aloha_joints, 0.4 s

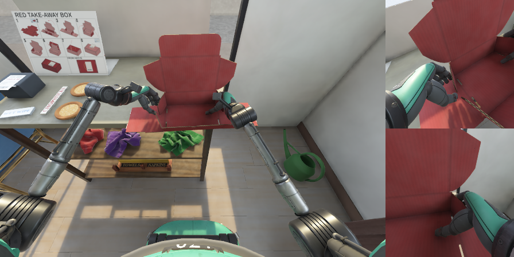R joints 21 15 -22 100 -1 -47 65, 613 -93 844, 44 48 -76, 88 -41 25, 83, tips 24 -1 126, 20 98 126, 4 96 125, -12 92 122, -28 92 108. L joints 29 31 -18 102 46 -63 20, 571 155 870, 5 -40 -92, -98 15 -12, 37, tips 15 -22 125, 21 -75 125, 4 -72 125, -12 -73 122, -27 -75 109. Torso joints 242. Base. Head 0 45. Camera 132 0 1287, 62 0 -79, 0 -100 0
[0.504, 0.546, -0.308, 1.773, 0.807, -1.104, 0.348, 0.38, 0.015, -0.022, 0.125, 0.021, -0.075, 0.125, 0.004, -0.072, 0.125, -0.012, -0.073, 0.122, -0.027, -0.075, 0.109, 0.361, 0.255, -0.392, 1.751, -0.018, -0.814, 1.131, 0.86, 0.024, -0.001, 0.126, 0.020, 0.098, 0.126, 0.004, 0.096, 0.125, -0.012, 0.092, 0.122, -0.028, 0.092, 0.108, 0.242, 0.000, 0.000, 0.000, 0.001, 0.781]

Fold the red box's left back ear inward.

[0.550, 0.474, -0.448, 1.793, 0.608, -1.039, 0.312, 0.37, 0.015, -0.020, 0.124, 0.021, -0.071, 0.125, 0.004, -0.072, 0.125, -0.012, -0.073, 0.122, -0.027, -0.075, 0.109, 0.358, 0.240, -0.401, 1.716, -0.060, -0.792, 1.137, 0.82, 0.015, 0.000, 0.125, 0.021, 0.095, 0.126, 0.004, 0.095, 0.125, -0.012, 0.093, 0.122, -0.027, 0.094, 0.107, 0.241, 0.000, 0.000, 0.000, 0.002, 0.780]
